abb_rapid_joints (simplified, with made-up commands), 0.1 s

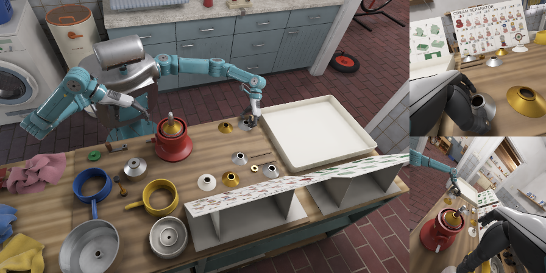R joints 140 39 -63 90 105 -86 13, 558 -121 1095, 11 13 -99, 64 75 17, 96, tips 15 -12 123, 21 106 124, 4 106 125. L joints 106 60 -67 57 113 -71 -7, 690 412 830, -9 -49 -86, -98 18 0, 26, tips 16 -19 107, 16 -76 107, 6 -44 75. Torso joints 60. Base. Camera 1196 -289 1767, -47 40 -79, 60 80 4
T_ROB_R: MoveAbsJ [139.9,39.0,-62.7,90.4,105.2,-85.6,13.1], v10, fine, tool0;
T_ROB_R: g_MoveTo 96.0;
T_ROB_R: Set_thumb [15.0,-12.0,123.1];
T_ROB_R: Set_index [21.2,105.7,124.2];
T_ROB_R: Set_middle [4.1,106.3,125.3];
T_ROB_L: MoveAbsJ [105.9,59.7,-66.8,56.8,112.7,-71.2,-7.3], v10, fine, tool0;
T_ROB_L: g_MoveTo 26.2;
T_ROB_L: Set_thumb [15.9,-18.5,106.7];
T_ROB_L: Set_index [16.2,-75.6,107.4];
T_ROB_L: Set_middle [6.0,-43.9,74.9];
Set_torso [59.9];
Set_base [0.0,0.0,0.0];

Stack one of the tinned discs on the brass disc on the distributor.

T_ROB_R: Set_index [21.2,105.6,124.3];
T_ROB_L: MoveAbsJ [105.9,59.8,-66.8,56.9,112.7,-71.2,-7.2], v10, fine, tool0;
T_ROB_L: g_MoveTo 23.3;
T_ROB_L: Set_thumb [15.9,-21.5,105.7];
T_ROB_L: Set_index [16.2,-72.6,107.4];
T_ROB_L: Set_middle [6.0,-43.3,75.3];
